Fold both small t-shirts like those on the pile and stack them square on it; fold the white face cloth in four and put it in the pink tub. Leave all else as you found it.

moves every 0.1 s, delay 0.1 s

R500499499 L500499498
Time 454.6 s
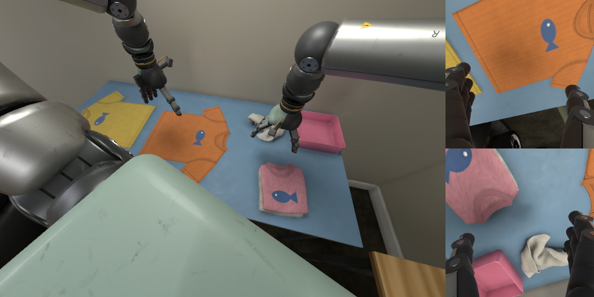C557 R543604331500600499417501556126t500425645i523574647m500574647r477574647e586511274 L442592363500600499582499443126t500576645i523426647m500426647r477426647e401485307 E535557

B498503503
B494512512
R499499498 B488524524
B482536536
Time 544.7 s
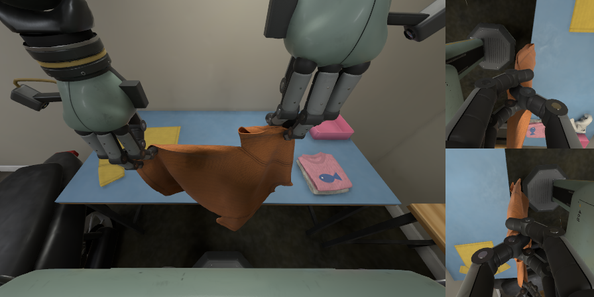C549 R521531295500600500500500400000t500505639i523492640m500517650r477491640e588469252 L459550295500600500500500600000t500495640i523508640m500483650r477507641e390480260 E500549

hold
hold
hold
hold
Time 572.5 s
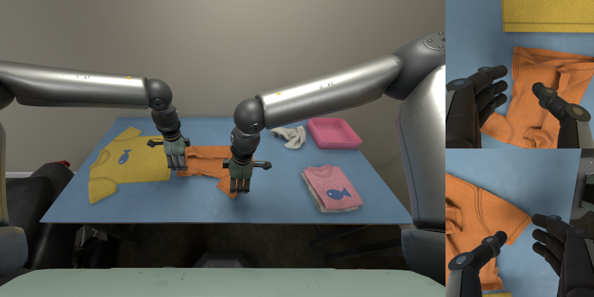C549 R511624319500600499500499400035t500473645i523525647m500526646r477525646e579521315 L455624343500600500500500600034t500527645i523475647m500475647r477475647e396522307 E500549

R494519495t500503500 L499520499
R495517495t500501500r500499500 L500518499500499500500t500499500i500501500m500501500r500501500
R497516496t500502500i500499500m500499500r500499500 L501516499
R498513498t500499500 L501513499
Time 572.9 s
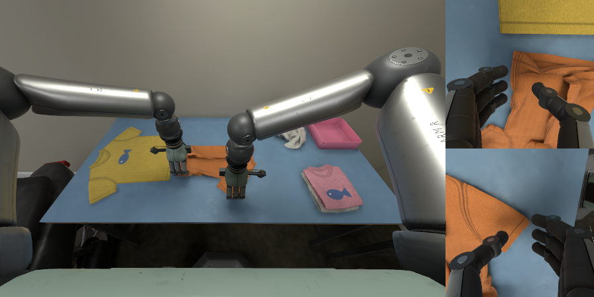C549 R508632317500600500500500400032t500475645i523524646m500525646r477524646e574526318 L454633343500600499500501600033t500526645i523476646m500476647r477476647e397528309 E500549

R499512498t500499500 L500512499
R500510499t500499500 L500510499
R501509499 L500509499
R501508499 L501508499e505502503
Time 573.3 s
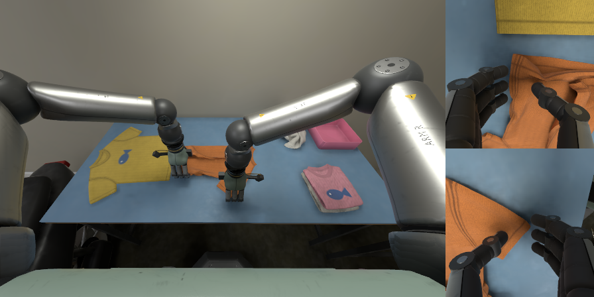C549 R508638317500600500500500400032t500474645i523524646m500524646r477524646e573531319 L454639343500600499499501600032t500526645i523476646m500476647r477476647e397531311 E500549

R501507499 L501506499e505501503
R501505499 L501503499
hold
L500500499
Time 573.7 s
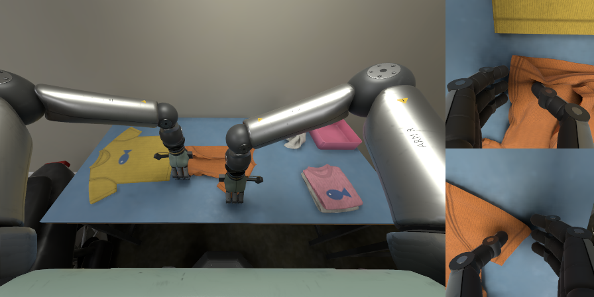C549 R508641317500600500500500400032t500474645i523524646m500524646r477524646e572533320 L455642343500600499500501600032t500526645i523476646m500476647r477476647e398532311 E500549

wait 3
R500500499
L500500499
R500501499 L500501499
R501501499 L500501499
R501502499 L501502499
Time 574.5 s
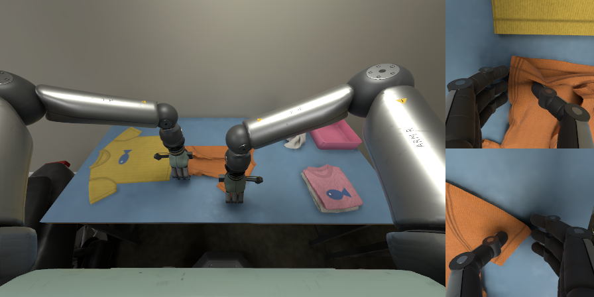C549 R508641317500600500500500400032t500474645i523524646m500524646r477524646e572533320 L454642343500600499500501600032t500526645i523476646m500476647r477476647e398532312 E500549

L501502499
R500502499 L500502499
L500501499
R501501499 L500502499
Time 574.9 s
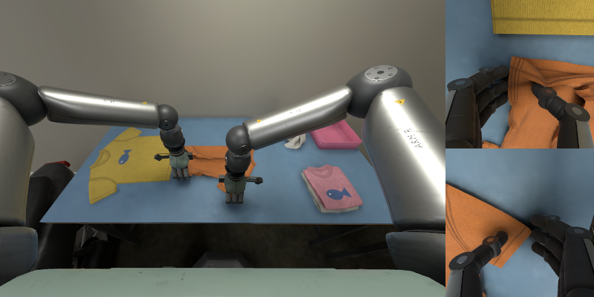C549 R508642317500600500500500400032t500474645i523524646m500524646r477524646e572534320 L454643343500600500500500600032t500526645i523476646m500476647r477476647e398533312 E500549

R501502499
hold
R500501499499500500500
Rt500500501
hold
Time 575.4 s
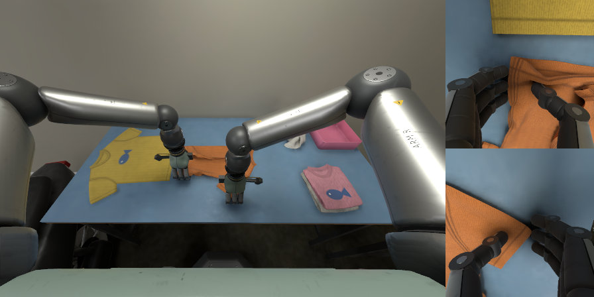C549 R508643317500600500500500400032t500474644i523524646m500524646r477524646e572534320 L455643343500600500500500600032t500525645i523476646m500476647r477476647e398533312 E500549

hold
R501501498500500500500
Lt500501500
R500502499501500500500 L500501498501500500500
hold
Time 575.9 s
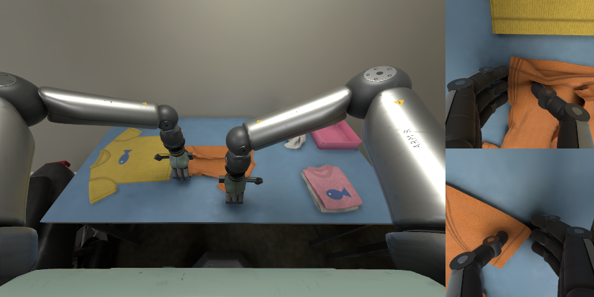C549 R508643317500600500500500400032t500474645i523524646m500524646r477524646e572534320 L454643343500600500500500600032t500525645i523476646m500476647r477476647e398533312 E500549

R501501498501500500500t500503500i500497500m500497500r500497500 Lt500497500i500503500m500503500r500503500
Rt500505499i500498500m500498500r500498500 L500502499500500501500t500496499i500502499m500502499r500502499
Rt500510497i500496499m500496499r500496499 Lt500491498i500504499m500505499r500505499
R500501499t500514495i500494498m500494498r500494498 Lt500487496i500506498m500507498r500507498
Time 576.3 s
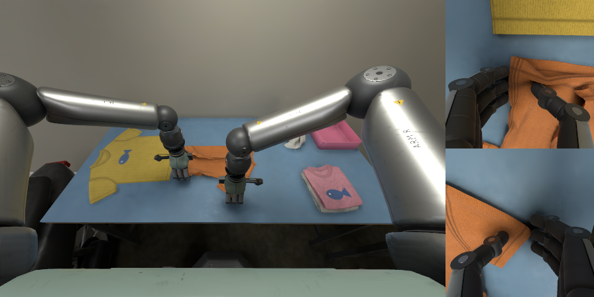C549 R508643317500600502500502400028t500476645i523522646m500522646r477522646e572534320 L454643343500600501500499600029t500524644i523477646m500478647r477477646e398533312 E500549

R500501499t500511497 L500501499500500500500
Rt500506499m500496500r500496500 Li500505499m500505499r500505499
R500500499t500500501i500499501m500499501r500499501 Lt500498500i500503500r500503500
R500501499t500498502 L501500499t500502502i500501501m500501501r500501501
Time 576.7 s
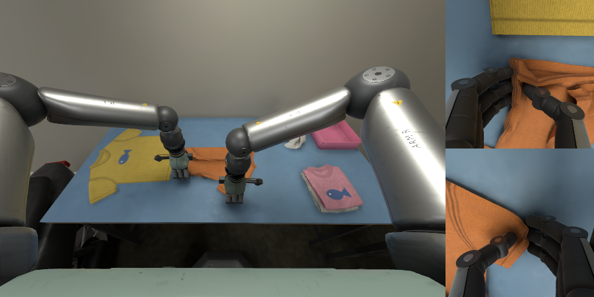C549 R508643317500600502500502400012t500488642i523517645m500517645r477517645e572535320 L454644343500600501500499600012t500513641i523483645m500484645r477484645e398533312 E500549

Rt500497502 L501501499t500504502i500499501m500499501
Rt500497502 Lt500504502i500499501r500499501
hold
Rt500497502m500501501 L500502499t500504502r500498501
Rr500501501 Lt500501501i500500501m500500501r500500501
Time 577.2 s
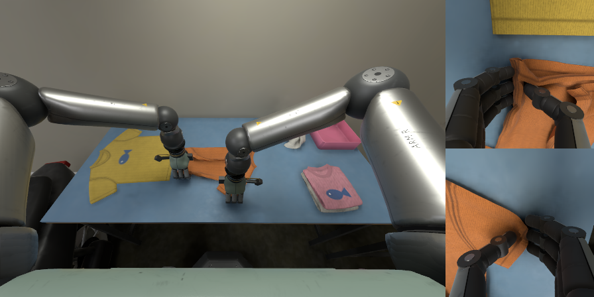C549 R508643317500600502500502400012t500486643i523517646m500516646r477516646e572535321 L454644343500600502500498600012t500515643i523484645m500485645r477485645e398534312 E500549

Rt500496502i500501501 Lt500500501
Rt500498502i500499501m500499501r500498501 Lt500497500i500502500m500502500r500502500
Rt500499500i500501500m500500501r500500501 L500502500t500492498i500504499m500504499r500504499
Rt500504499i500498500m500498500r500497500 L500501500t500492497i500505499m500505499r500505499
R501502500t500510496i500495498m500495498r500495498 L500501499t500493498i500505499m500505499
R501501500t500510496m500494498r500494498 Lt500495498i500504499r500504499
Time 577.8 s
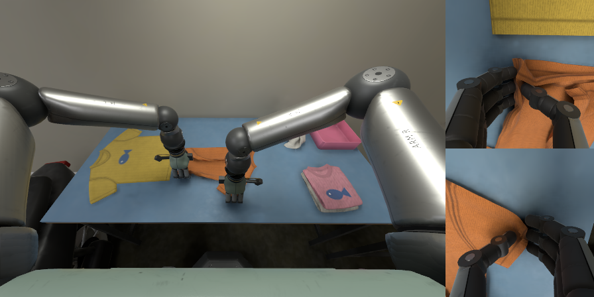C549 R508643317499600502500502400010t500487643i523516646m500516646r477515646e572535320 L454644343500600501500499600003t500509641i523488645m500488645r477489645e398534312 E500549

Rt500508497i500495499 L501501499t500496499m500504500
R500500499t500505498m500497499r500497499 Lt500496499i500502500
R500501499i500498500 Li500502500r500502500
Rt500504499i500498500m500496500r500498500 Lm500504499
Lt500495498i500502500r500502500
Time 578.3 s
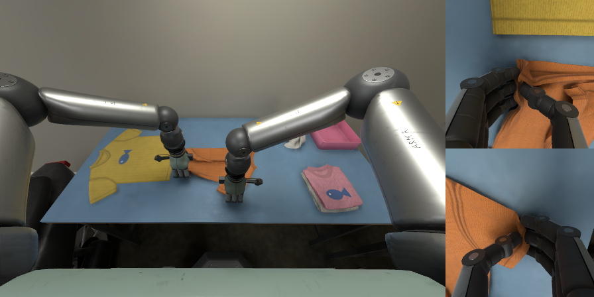C549 R508643317500600502500502400001t500494641i523510645m500512645r477510644e572535320 L454644343500600501500499600001t500508642i523492645m500489645r477492644e398534312 E500549

Rt500505499 Lm500505499
R501502499i500499500m500495499r500498500
Rt500506498i500499500
Ri500498500m500494499 Lr500501500
Rr500499500 Li500501500
Rt500506498r500499500
R500502499 Lt500494498r500501500
Rt500507497
Ri500499499m500493498r500499499
R501500500499500500500 L500501499499500500500i500502500m500506499r500502500
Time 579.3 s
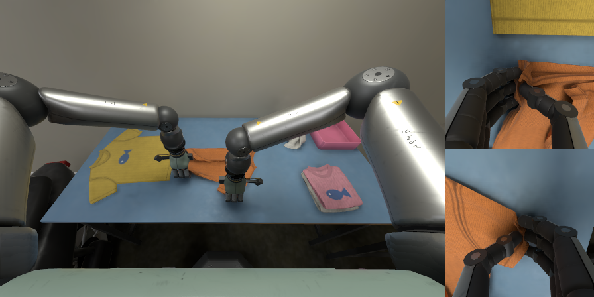C549 R508643317500600502500502400000t500494642i523507645m500512646r477507645e572535321 L454644343500600501500499600000t500507642i523493645m500489645r477494645e398534312 E500549

R501496501i500499500r500499500 L500500500498500500500
R500492502498500500500 L500498500497500500500i500502499
R500487503498500500500 L500496500496500500500t500493497m500507498
R500484505498500500500 L501494500496500500500r500502499
